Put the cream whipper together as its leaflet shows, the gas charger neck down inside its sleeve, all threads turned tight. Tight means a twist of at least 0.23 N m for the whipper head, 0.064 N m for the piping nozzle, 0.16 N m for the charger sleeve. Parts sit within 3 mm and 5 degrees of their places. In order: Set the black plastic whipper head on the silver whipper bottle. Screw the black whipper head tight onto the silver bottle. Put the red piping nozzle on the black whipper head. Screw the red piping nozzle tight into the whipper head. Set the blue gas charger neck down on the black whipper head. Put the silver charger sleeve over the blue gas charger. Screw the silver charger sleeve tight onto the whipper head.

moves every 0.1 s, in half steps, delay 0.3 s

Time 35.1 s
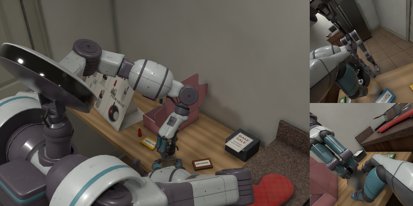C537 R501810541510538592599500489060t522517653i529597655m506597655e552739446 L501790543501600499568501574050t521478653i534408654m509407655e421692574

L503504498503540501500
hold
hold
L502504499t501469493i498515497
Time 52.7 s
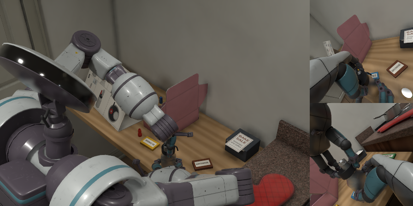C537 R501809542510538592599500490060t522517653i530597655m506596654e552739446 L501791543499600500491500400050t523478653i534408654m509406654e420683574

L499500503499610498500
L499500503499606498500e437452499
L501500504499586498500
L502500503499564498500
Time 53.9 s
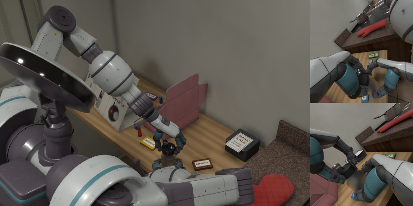C537 R501810542510538592599500489060t522517653i530597655m506596654e552739446 L501791542499600500401499516050t523478653i534409654m509406654e398657574

L502500503500518500500e503502501
L502502503500518500500e501508502
L503502501500518500500e493516505
L503502501500518500500e482534510
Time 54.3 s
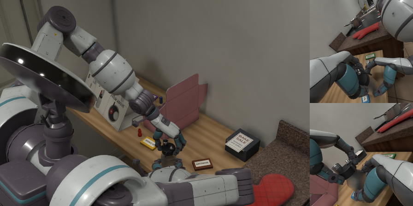C537 R501810542510538592599500489060t522517653i530597655m506596654e552739446 L501791542500600500404500528050t523478653i534408654m509406654e399657574

L503502501500518500500
L500502500500518500500
L501502502499516498500
L503502501498526501500
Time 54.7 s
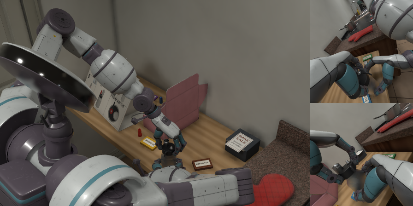C537 R501810542510538592599500489060t522517653i529597655m506596654e552739446 L501791542500600500409499540050t523478653i534409654m509406654e397660575

L503502501498546501500
L501502502498560501500e488588508
L501502502497570499500
L503502501498586501500e548554499
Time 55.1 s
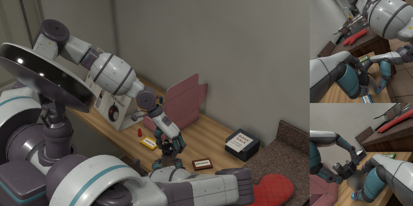C537 R501810541510538592599500489060t522517653i529597655m506596654e552739446 L501791542499600501417499555050t523478653i534409654m509406654e390672578

L502502499498602501500e579540495
L504502499499610503500t499467492
L504502499499612503500e611516482
L504502499501612502500
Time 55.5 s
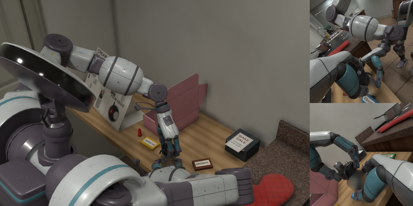C537 R500810542510538592599500489060t522517653i529597655m506596654e552739446 L500791543500600500458500591050t523478653i534409654m509406654e391688579

L503500498502612503500e612496472
L503500498502612503500e606490471
L503500498502612503500e598482470
L503502501503612505500
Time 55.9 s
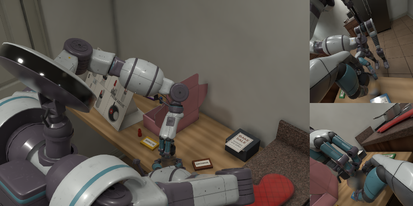C537 R501810542510538592599500489060t523517653i529597655m506596654e552739446 L501791543502600500536500593050t522478653i534409654m509406654e411692576

L504500499502612503500e570474472
L504500499502612503500
L503500498504602502500e541466482
L501500497503562501500
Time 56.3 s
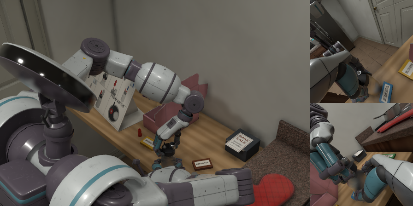C537 R501810541510538592599500489060t522517653i529597655m506596654e552739446 L501792543501600499592500539050t522478653i534409654m509406654e429689571

L501498497503524501500
hold
hold
Lt501476495i498510498m500513497
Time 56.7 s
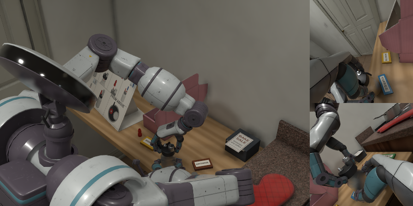C537 R500810541510538592599500490060t522517653i530597655m506596654e552740446 L501792543500600499599500483050t521478653i534409654m509406655e437684567

L502500499499502498500t500493499i500503499m500504499
Lt500501500i500499500m500499500
hold
L500500500
